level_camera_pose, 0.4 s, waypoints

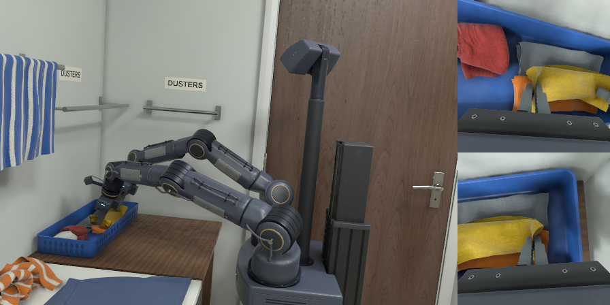R -424 496 1723, -35 94 0, 8 4 100, 3. L -439 497 1546, -32 90 30, 9 -29 95, 6. Base. Camera 552, 1 13 99, 100 -8 0
R394624681465594500508504600003 L390624636468590530509471595006 B500500500

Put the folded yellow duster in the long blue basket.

R395627680467594500508503600000 L391628636469591529508472596004
